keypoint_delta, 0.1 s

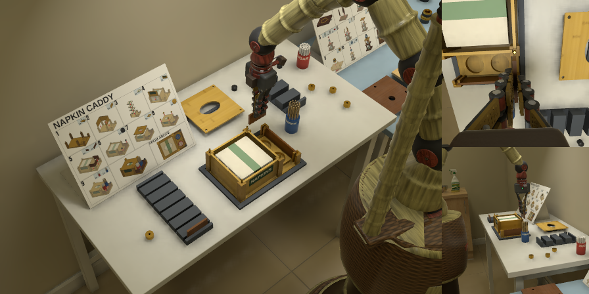R 123 1286 1295, 0 100 0, -63 0 78, 5. Base. Camera 1447, 0 75 66, 100 0 0

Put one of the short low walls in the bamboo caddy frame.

R500520501496500504502500496 B500500500
